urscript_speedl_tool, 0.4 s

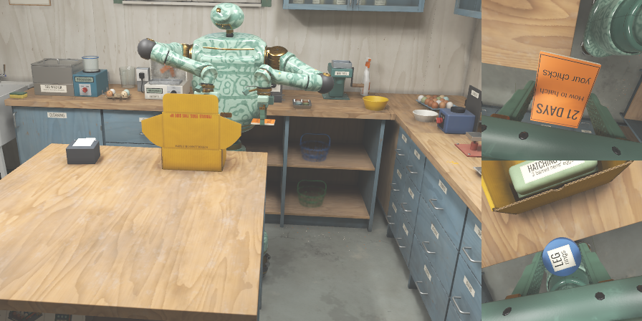R -151 603 2178, -3 98 -21, -99 0 15, 51. L 115 603 2156, 1 100 -1, 15 1 99, 74. Base. Camera 764, 1 35 94, 100 -2 0

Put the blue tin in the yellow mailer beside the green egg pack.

speedl(in_tool([0.000, 0.001, 0.000, 0.00, 0.00, 0.00]), a=5) # right
rq_move(144) # right
speedl(in_tool([0.001, 0.000, 0.000, 0.00, 0.00, 0.00]), a=5) # left
rq_move(92) # left
set_base([0.044, -0.208, 0.165])
